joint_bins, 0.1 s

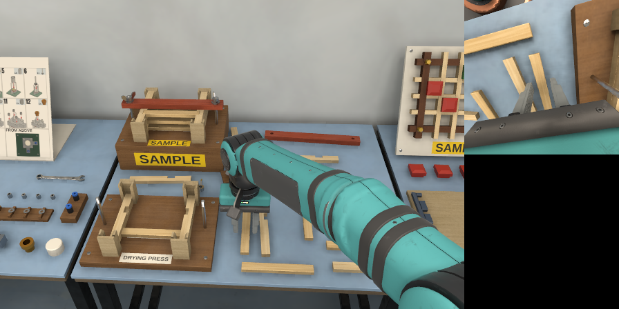R joints -19 -12 125 0 67 27, 479 146 32, 0 0 -100, 14 99 0, 34. Camera -200 213 802, 78 -5 -63, -8 -100 -2

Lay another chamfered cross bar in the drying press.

128 128 129 128 127 128 79
